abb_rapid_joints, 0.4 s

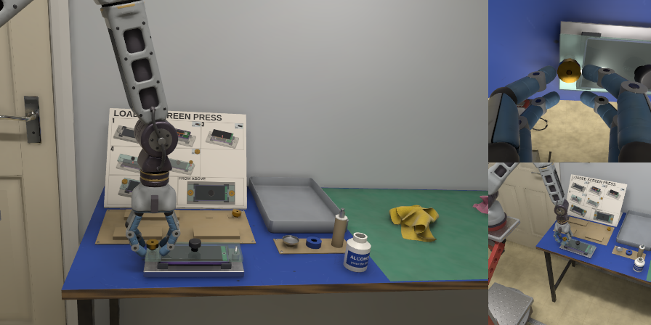R joints 73 40 125 1 15 12, 369 -418 62, 0 1 -100, 6 -100 -1, 29, tips 18 -23 147, 18 22 147, -18 21 146, -18 -21 146. Torso joints 487. Base. Camera -488 -453 540, 94 -17 -31, -15 -99 8
MoveAbsJ [73.1,40.1,125.0,0.7,15.5,12.5], vmax, fine, tool0;
g_MoveTo 29.3;
Set_thumb [18.3,-22.8,146.6];
Set_index [18.4,22.5,146.9];
Set_middle [-18.4,21.3,146.1];
Set_ring [-18.4,-21.2,146.1];
Set_torso [487.1];
Set_base [0.0,0.0,0.0];

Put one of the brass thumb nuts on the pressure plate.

MoveAbsJ [72.5,40.8,122.5,0.3,16.9,-39.6], vmax, fine, tool0;
g_MoveTo 29.5;
Set_thumb [18.2,-23.4,146.6];
Set_index [18.4,22.1,146.8];
Set_middle [-18.4,22.2,146.2];
Set_ring [-18.4,-22.1,146.2];
Set_base [0.0,-0.1,0.0];
